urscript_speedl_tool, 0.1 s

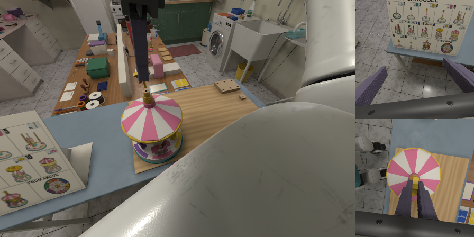R -85 157 263, -13 99 -4, -31 0 95, 11. L -433 147 -199, -39 76 51, 80 0 60, 128. Base. Head -37 52. Camera 497, 0 78 62, 100 0 0

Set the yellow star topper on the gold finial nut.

speedl(in_tool([0.007, 0.000, 0.003, 0.00, 0.00, 0.00]), a=5) # right
rq_move(255) # right
speedl(in_tool([0.000, 0.000, 0.000, 0.00, 0.00, 0.00]), a=5) # left
rq_move(0) # left
set_base([0.000, 0.000, 0.00])
set_head([0.00, 0.00])
